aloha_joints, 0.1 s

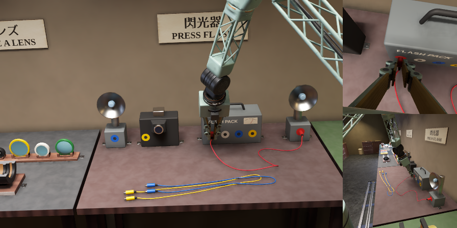R joints 47 45 114 -85 17 -55, 516 -660 70, 1 -44 -90, -100 0 -1, 14. Torso joints 161. Camera 641 1063 962, 3 -91 -42, -100 -1 -4
[0.815, 0.787, 1.982, -1.478, 0.298, -0.966, 0.08, 0.161]

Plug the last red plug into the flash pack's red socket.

[0.812, 0.786, 1.983, -1.468, 0.304, -0.975, 0.05, 0.162]
